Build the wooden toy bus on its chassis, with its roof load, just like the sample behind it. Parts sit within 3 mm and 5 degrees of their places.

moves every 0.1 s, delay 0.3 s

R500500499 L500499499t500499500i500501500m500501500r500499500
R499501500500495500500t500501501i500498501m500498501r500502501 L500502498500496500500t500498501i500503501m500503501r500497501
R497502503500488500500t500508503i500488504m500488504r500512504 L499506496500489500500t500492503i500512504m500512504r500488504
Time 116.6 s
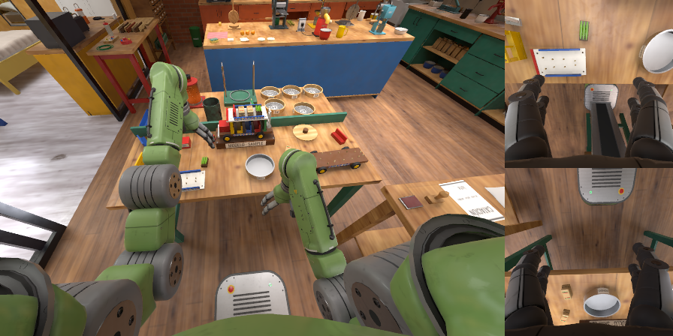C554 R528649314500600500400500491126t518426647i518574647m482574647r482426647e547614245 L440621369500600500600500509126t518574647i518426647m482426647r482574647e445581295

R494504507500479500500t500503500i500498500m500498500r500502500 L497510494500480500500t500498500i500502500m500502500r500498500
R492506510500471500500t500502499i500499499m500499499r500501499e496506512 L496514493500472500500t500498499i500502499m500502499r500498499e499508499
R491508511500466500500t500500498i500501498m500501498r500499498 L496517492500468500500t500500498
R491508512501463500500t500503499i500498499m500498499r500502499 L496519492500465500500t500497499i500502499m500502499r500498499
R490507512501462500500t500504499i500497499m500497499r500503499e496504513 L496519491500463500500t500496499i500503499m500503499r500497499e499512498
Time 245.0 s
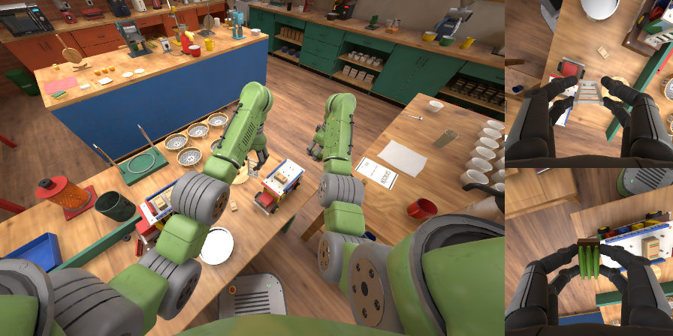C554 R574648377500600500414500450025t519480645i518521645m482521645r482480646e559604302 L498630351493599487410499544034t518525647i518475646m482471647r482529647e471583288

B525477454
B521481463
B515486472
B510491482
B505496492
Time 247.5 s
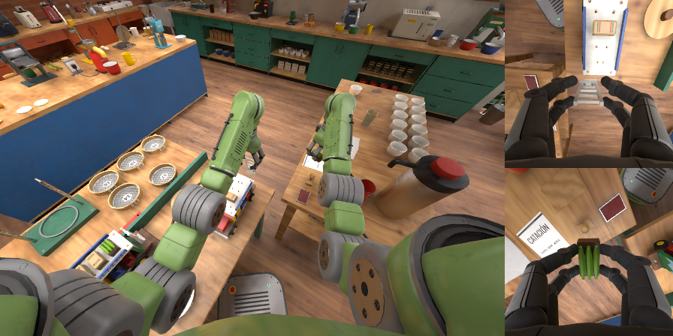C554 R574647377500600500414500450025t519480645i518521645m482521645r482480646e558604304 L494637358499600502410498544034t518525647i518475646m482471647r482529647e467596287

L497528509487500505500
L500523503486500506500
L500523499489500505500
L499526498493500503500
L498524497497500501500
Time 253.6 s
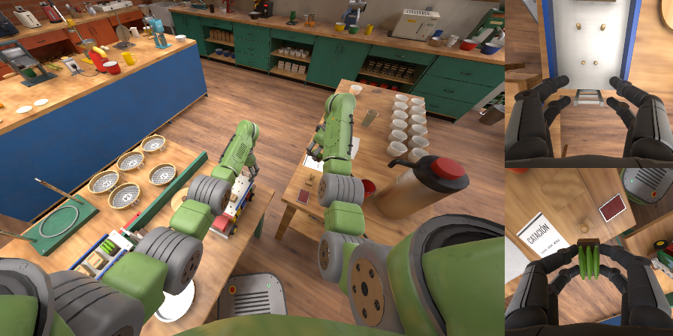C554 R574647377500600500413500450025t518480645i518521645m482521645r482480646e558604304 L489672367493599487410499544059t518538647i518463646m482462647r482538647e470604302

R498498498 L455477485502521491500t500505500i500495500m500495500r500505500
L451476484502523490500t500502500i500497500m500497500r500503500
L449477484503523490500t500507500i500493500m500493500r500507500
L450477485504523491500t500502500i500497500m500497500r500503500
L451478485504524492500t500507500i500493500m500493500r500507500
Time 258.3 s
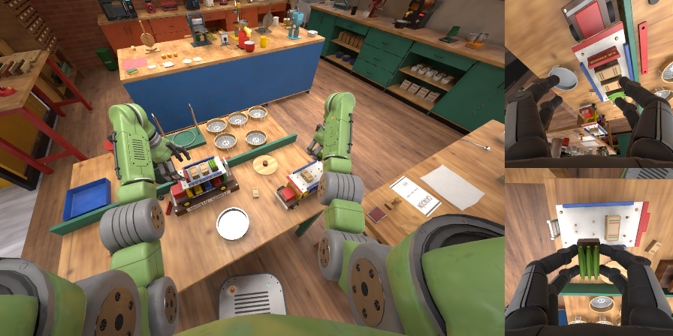C554 R575648378501600499413501450025t518480645i518521645m482521645r482480646e558604304 L427638350527596500498501600088t519552647i518448647m482448647r482552647e433594277

hold
hold
R501501500 L499500499
R505505498 L491503496
R510512496 L481510493
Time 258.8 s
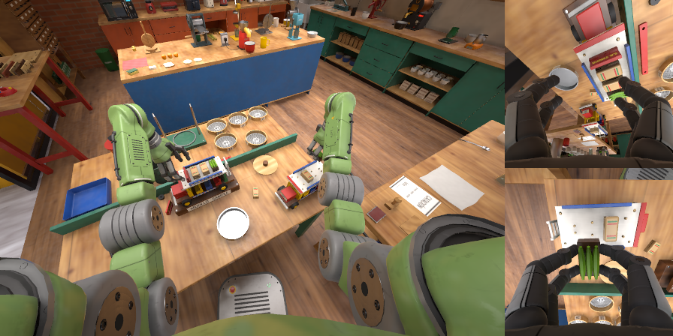C554 R575647378502600500413501450025t518480645i518521645m482521645r482480646e559604305 L427637350528596500498500600088t519552647i518448647m482448647r482552647e434595279

R515522496 L471519491
R519528497 L463525490
R520530497 L458529489
R518530498 L456530489
R511524499 L455530489
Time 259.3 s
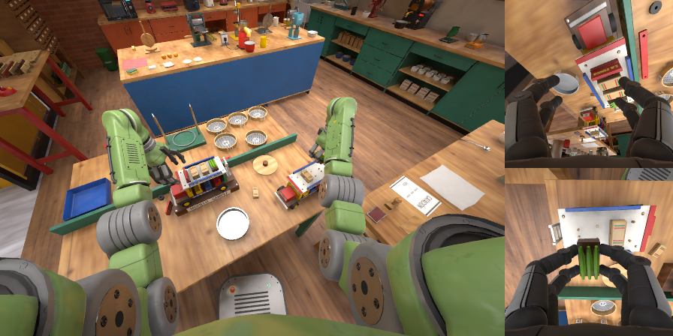C554 R579653378501600499413501450025t518480645i518521645m482521645r482480646e561607304 L419642348528596500498500600088t519552647i518448647m482448647r482552647e431597277

R504518498 L455530488
R500509498 L456530488501499501500
L457531488
L467533490
L479535493
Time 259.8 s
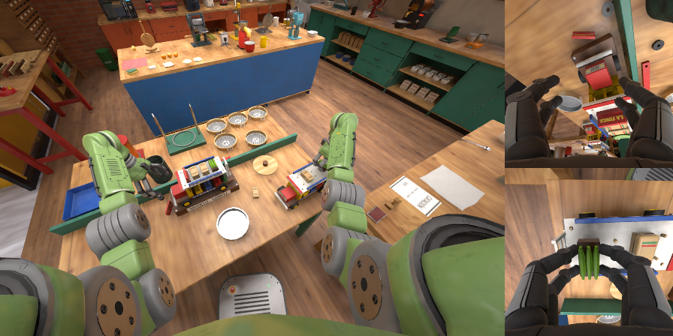C554 R586667377501600499413501450025t518480645i518521645m482521645r482480646e564613303 L395658342528596500499501600088t519552647i518448647m482448647r482552647e420602278

L491531497
L501522499
L504511499
hold
L501499499
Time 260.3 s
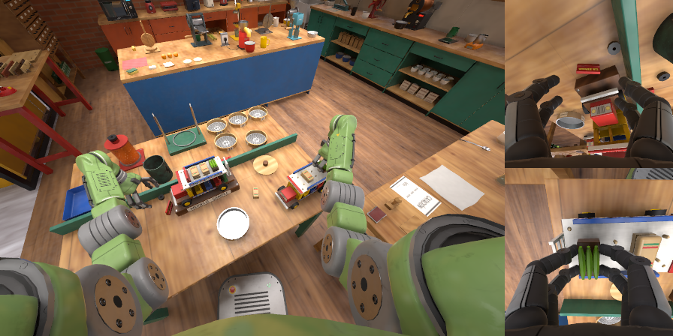C554 R587668377502600500413501450025t518480645i518521645m482521645r482480646e564614303 L381678339528596500498500600088t519552647i518448647m482448647r482552647e413609279

hold
hold
R499501497
R499502496500501500500
R500501497i499459476m499459477r499540476
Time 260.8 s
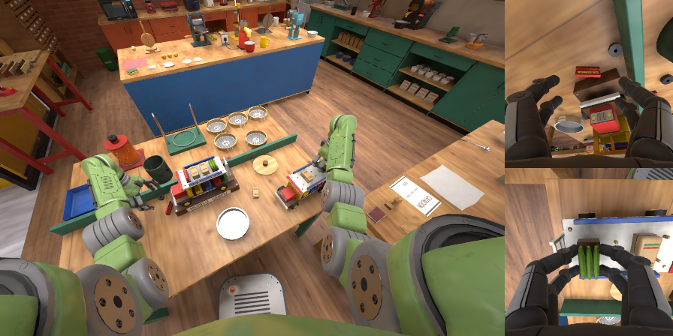C554 R587668377502600500413501450025t518480645i518521645m482521645r482480646e564614303 L381680339527596501498500600088t519552647i518448647m482448647r482552647e413610279

Ri499459476m499459477r499540476
R501502499i499459476m499459477r499540476
R500504499i499459477m499459477r499540477
R500505499i499459477m499459477r499540477
R500505499t501526487i499459476m499459477r499540476
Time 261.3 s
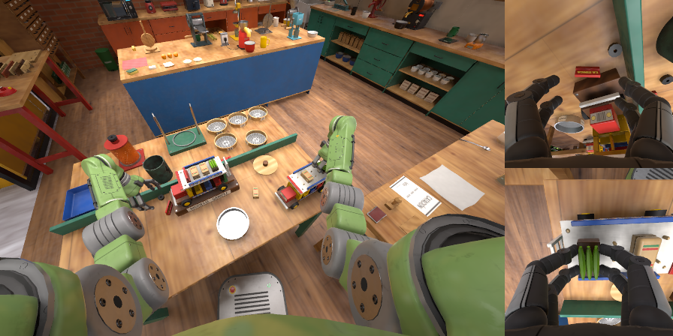C554 R586669376502600500413501451025t518480645i518521645m482521645r482480645e564614303 L381680339527596501498500600088t519552647i518448647m482448647r482552647e413610279

R500504498i499459476m499459477r499540476
R500504498i499459476m499459477r499540476
R500503498i499459476m499459477r499541476
Rt499526487i499459476m499459477r499541476
Ri499459476m499459477r499541476
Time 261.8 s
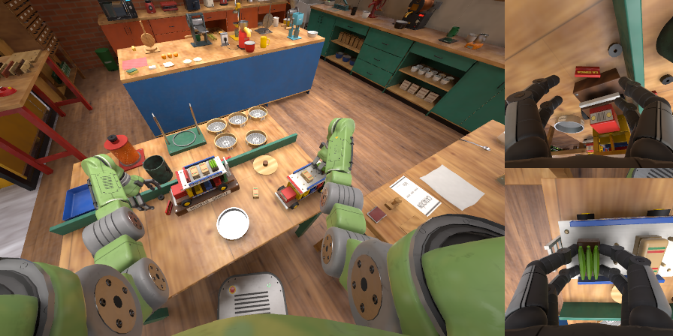C554 R586672376502600500413501451025t519480645i518521645m482521645r482480645e564615302 L381680339527596501498500600088t519552647i518448647m482448647r482552647e413610279

Ri499459477m499459477r499541477
Ri499459477m499459477r499540477
Rt500515494i499475490m499475490r499525490
Rt500501500i500497500m500497500r500503500
Rt500499500i500501500m500501500r500499500
Rt500499500i500501500m500501500
Rt500499499i500501499m500501499r500499499
R501500499t500499500i500502500m500502500r500499500
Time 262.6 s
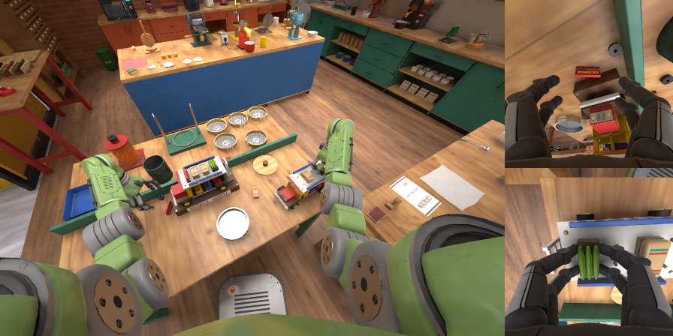C554 R586673376502600500413501451027t519478646i518521646m482522646r482479646e564616302 L381680339527596501498500600088t519552647i518448647m482448647r482552647e413610279

Rt500497500i500504500m500503500r500497500
Ri500503500
Ri500503500m500502500r500496500
Rt500498500m500502500
Ri500502501m500502501
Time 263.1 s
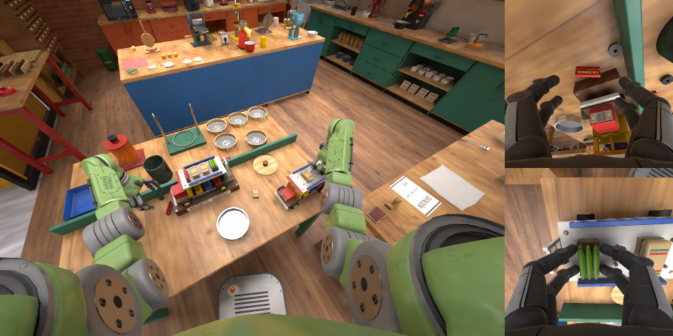C554 R586673376502600500413501451033t519475646i518525646m482525646r482476646e564616302 L381680339527596501498500600088t519552647i518448647m482448647r482552647e413610279

Rt500499501r500498501
Rt500499501
Rr500499500
hold
R500494499 L499500495500500499500
R500484498 L496501488500500498500
R497473498501499499500 L492503480500500497500
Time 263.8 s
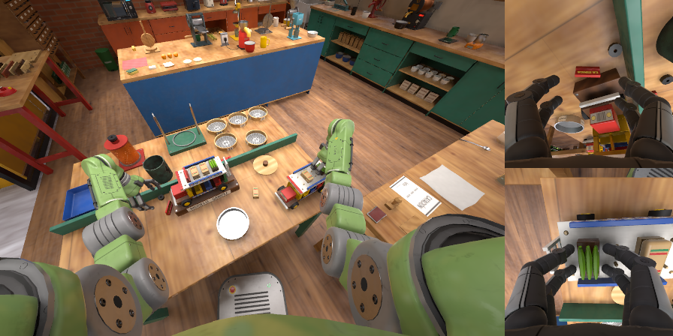C554 R586673376502600500413501451041t519471647i518529647m482528647r482471647e564616302 L381680339527596501498500600088t519552647i518448647m482448647r482552647e413610279

R493465497500498499500 L489504474500500496500
R482468493500494499500t500496500i500504500m500504500r500496500 L488504473500500496500
R466481488500488497500 L491504477500500497500
R453496485499484496500t500496500i500504500m500504500r500496500 L494502485e496504495
R449503484498483496500t500496500i500505500m500505500r500496500 L497500493e498503499
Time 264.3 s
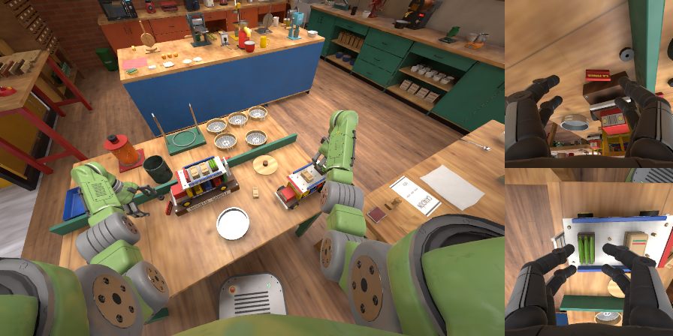C554 R583659375503600501415503447043t519471647i518529647m482529647r482470646e562612301 L377682329533594501497500600088t519552647i518448647m482448647r482552647e410611274

R448506484498482496500t500496500r500496500 Le498501502
R448507484498482496500t500494500i500506500m500506500r500494500
R449507484498482496500t500496500i500504500m500504500r500496500
R449507484498482496500t500494500i500507500m500507500r500493500
R449507483497482495500t500497500i500504500m500504500r500496500
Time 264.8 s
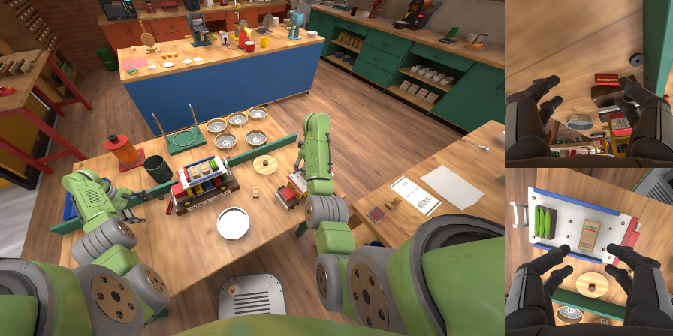C554 R559660368510599501434508425055t519464647i518535647m482535647r482465646e551616294 L375682325534594501498500600088t519552647i518448647m482448647r482552647e410612272

R449507483497482495500t500493500i500507500m500507500r500493500
R448507484497482496500t500496500i500504500m500504500r500496500
R449506485497483496500t500495500i500506500m500506500r500494500
R450507484496483496500t500497500
R450507484495483496500
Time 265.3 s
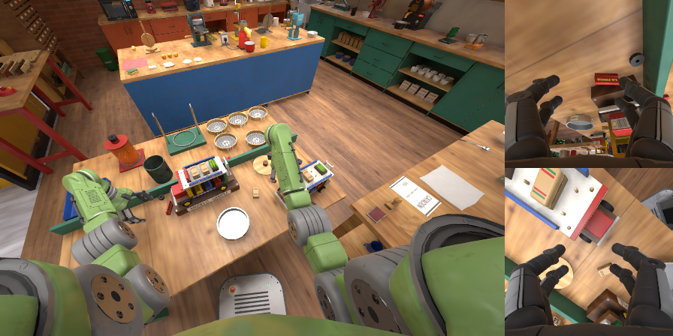C554 R530664360520598502464509407072t519456647i518543647m482543647r482457646e538619286 L375682325534594501498500600088t519552647i518448647m482448647r482552647e410612273

R451508484496483496500
R453514484496483497500
R464524487496486497500
R484534493498493499500
R500538497500497500500
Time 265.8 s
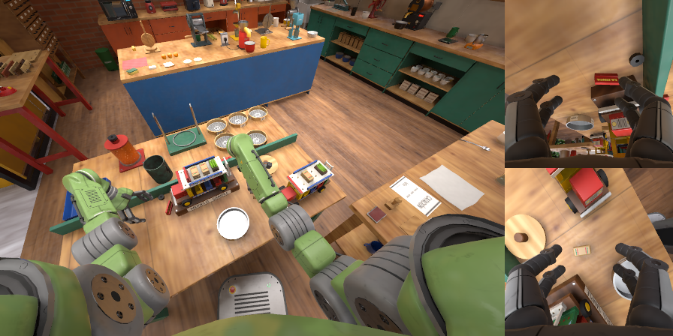C554 R503668352528596502496503400079t519452647i518548647m482548647r482452646e526617284 L375682325534594501498500600088t519552647i518448647m482448647r482552647e410612272

R507531499500499501500
R506518500
R503508499
hold
R501499499
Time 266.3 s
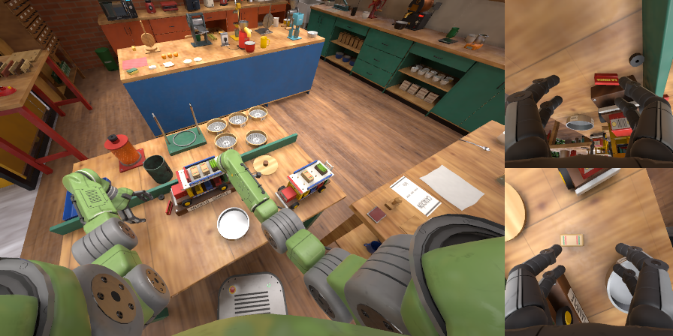C554 R497685350530595502507500400080t519452647i518548647m482548647r482452646e521624284 L375682325534594501498500600088t519552647i518448647m482448647r482552647e410612272

hold
hold
hold
R503499500 L503498499
R503499500 L503498499
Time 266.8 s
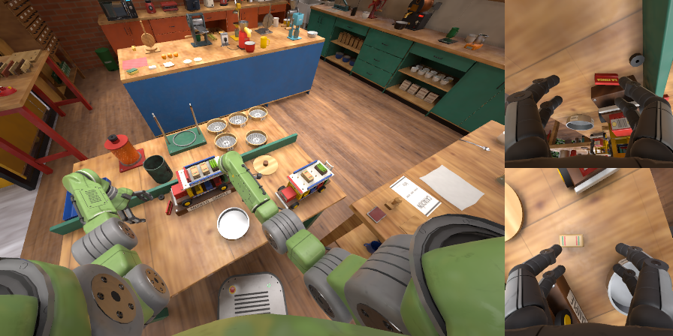C554 R497686350530595502507500400080t519452647i518548647m482548647r482452646e522624284 L375682325534594501498500600088t519552647i518448647m482448647r482552647e410612273

hold
hold
hold
B506497500
B516491501
B525486501
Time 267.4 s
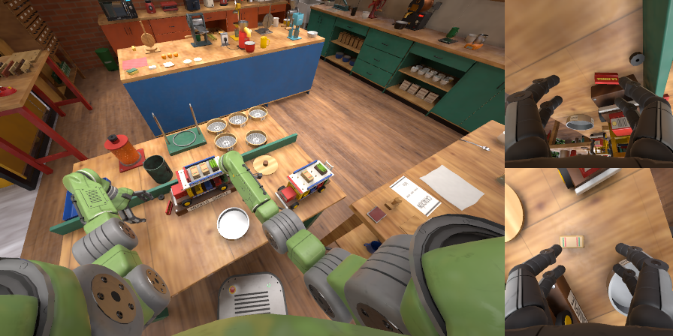C554 R497686350530595502507500400080t519452647i518548647m482548647r482452646e522624284 L376682325534594501498500600088t519552647i518448647m482448647r482552647e411612272

B525486501
R504503504 B518490500
hold
L498498492501500499500
L497497489
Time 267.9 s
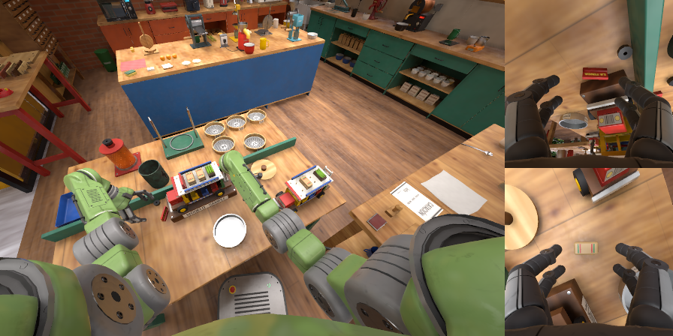C554 R497686350530596502507500400080t519452647i518548647m482548647r482452646e521624283 L376682325534594500498500600088t519552647i518448647m482448647r482552647e410612271

hold
hold
hold
hold
hold
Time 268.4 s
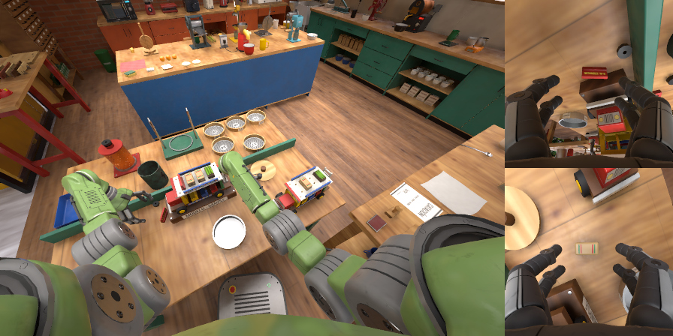C553 R498685351530595503507501400080t519452647i518548647m482548647r482452646e523624286 L376682326535594501498499600088t519552647i518448647m482448647r482552647e412612275

hold
hold
R502503496t500501500i500499500m500499500r500501500 L502505497t500497500i500501500m500501500r500499500
R505512498t500507500i500491500m500491500r500510500 L505516501t500492500i500509500m500509500r500491500
R507521499500501501500t500502500i500498500m500498500r500503500 L508527504t500497500i500502500m500502500r500498500
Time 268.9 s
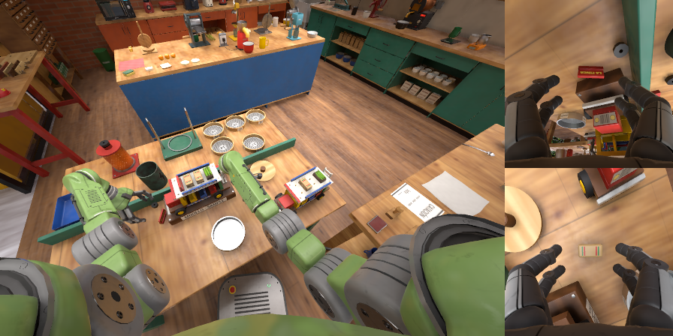C554 R497686349530595502507500400080t519452647i518548647m482548647r482452646e522624283 L376682325535594501498500600088t519552647i518448647m482448647r482552647e410612271

R507526500t500501500i500497500m500497500r500504500 L509533504t500498500i500505500m500504500r500495500
R507526499t500513498i500481497m500481497r500519497 L508532502501500501500t500487499i500520498m500520498r500480498
R506522498t500501500i500499500m500499500r500501500 L507528500t500501500i500501500m500501500r500499500
R505517498t500498500r500495500 L506522499t500503500r500505500
R503513498r500490501 L505517498
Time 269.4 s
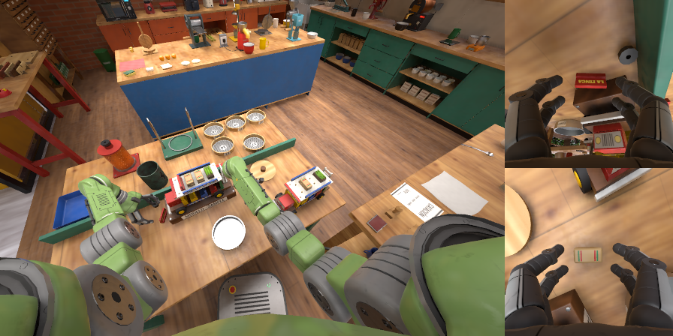C554 R500696350529596502506500400071t519456647i518543647m482543647r482458646e523627283 L379695327535594500498501600076t519546647i518454647m482454647r482546647e411616274

R502507498 L503509498
hold
hold
hold
R502501501 L502500501
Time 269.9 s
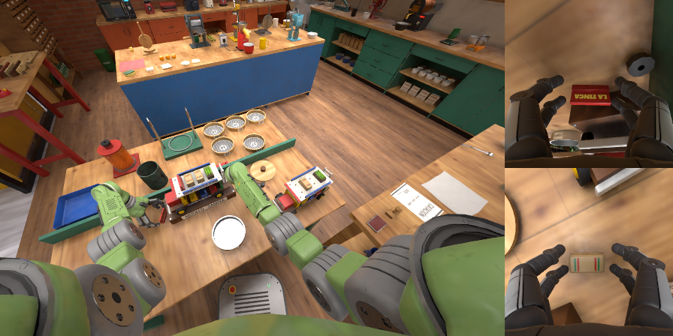C554 R501703349529596502506500400069t519457647i518542647m482542647r482458646e524630284 L381705327534594501498499600076t518546647i518454647m482454647r482546646e411620274

R503503502500501500500 L502501502499501501500
hold
R501500500500500500500
hold
hold
hold
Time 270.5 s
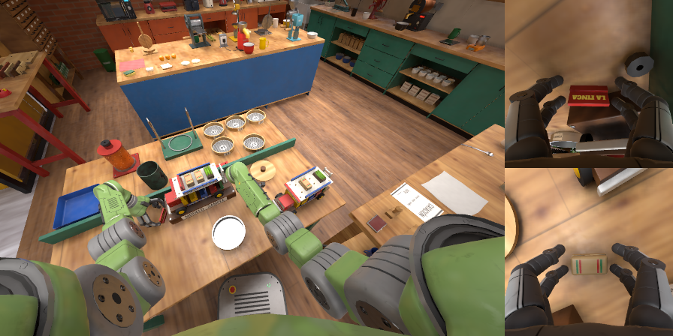C554 R502704350529596502505500400069t519457647i518542647m482542647r482457646e523629284 L381705328534594500499500600076t518546647i518454647m482454647r482546646e411620275

hold
Rt500506500i500495500m500495500r500506500 Lt500494500i500506500m500505500r500494500
Rt500511500i500489500m500489500r500511500 Lt500489500i500511500m500511500r500489500
Rt500504499i500493499m500493499r500507499 Lt500492499i500512499m500511499r500488499
Rt500514497i500479495m500478495r500521496 Lt500499500i500501500m500500499r500499500
Rt500523493i500466488m500464488r500536488 Lt500498500i500502500m500499500r500501500
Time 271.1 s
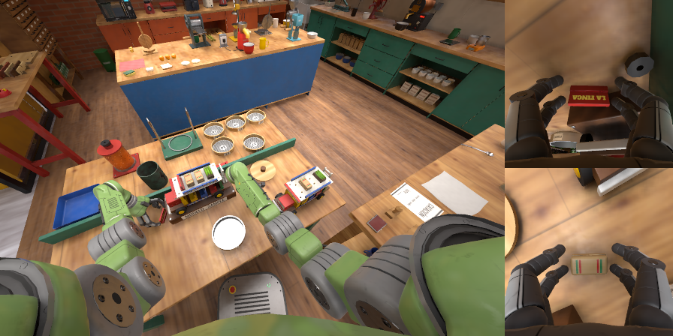C554 R502704350529596502505500400067t519459647i518542647m482541647r482458646e523629284 L381705328534594500499500600074t518545647i518455647m482455647r482545646e411620275

Rt500529490i500461483m500455482r500545482 Lt500488498i500516497m500518497r500482497
Rt500492503i500513504m500496500r500505500 Lt500476494i500533491m500534492r500466492
Rm500495501r500505501 Lt500475492i500536487m500541487r500459487
Rr500506501 Lt500510502i500486503m500505500r500495500
Rm500492500r500508500 Lm500506500
